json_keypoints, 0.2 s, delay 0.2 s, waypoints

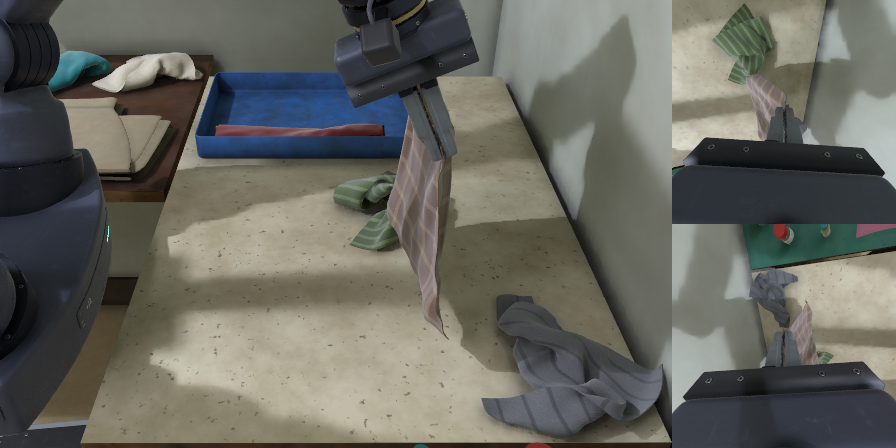R 557 -168 297, 39 -5 -92, -91 11 -39, 3. L 585 74 297, 38 -5 -92, 92 -11 38, 3. Base. Camera 398 -712 611, 9 80 -59, 99 -11 0
{"right": {"points": [509.9, -162.1, 406.9, 567.1, -169.2, 301.1, 546.4, -166.6, 292.2]}, "left": {"points": [539.6, 79.3, 407.4, 595.7, 72.4, 301.0, 574.9, 74.9, 292.3]}, "base": [0.0, 0.0, 0.000]}

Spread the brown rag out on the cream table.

{"right": {"points": [508.1, -161.8, 405.1, 565.6, -168.9, 299.4, 544.4, -166.3, 290.3]}, "left": {"points": [537.9, 80.0, 405.7, 594.4, 73.1, 299.4, 572.9, 75.7, 290.4]}, "base": [0.0, -0.2, -0.001]}
